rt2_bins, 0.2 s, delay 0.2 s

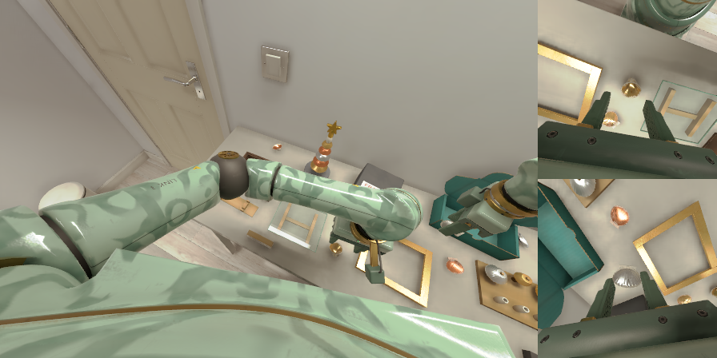R 346 -406 120, 1 -3 -100, -76 65 -2, 41. L 269 -164 67, 0 -1 -100, 21 98 -1, 53. Base. Camera 121 12 552, 54 10 -84, 18 -98 0

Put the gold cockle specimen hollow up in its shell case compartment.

0 128 128 128 128 128 128 166 127 130 117 128 128 163 133 128 128 128
